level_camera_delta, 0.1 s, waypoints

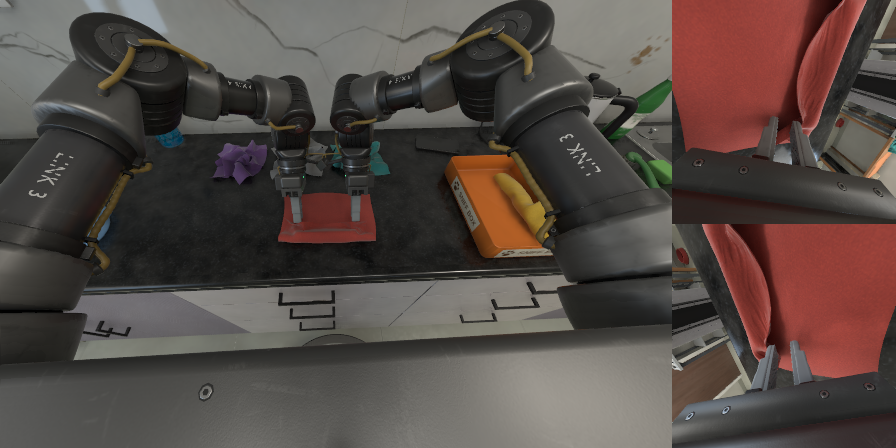R 52 487 358, 3 87 -50, -2 50 87, 19. L -102 489 354, 2 86 -50, 3 -50 -86, 19. Base. Head -3 56. Camera 518, 0 83 56, 100 0 0

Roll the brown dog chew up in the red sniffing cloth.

R497490500506501505512 L503489500507498497513 B500500499 E499500
